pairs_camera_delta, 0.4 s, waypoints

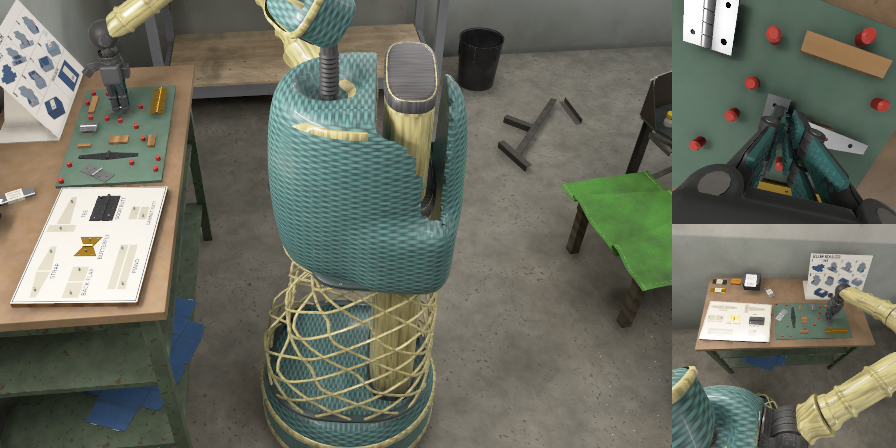R -674 -378 2173, 0 74 67, -9 -67 74, 9. Base. Camera 1208, 0 -74 -67

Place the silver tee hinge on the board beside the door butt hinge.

position x=+0 y=-11 z=-13 rotation rx=+0.1 ry=+0.1 rz=-0.1 grip=-9
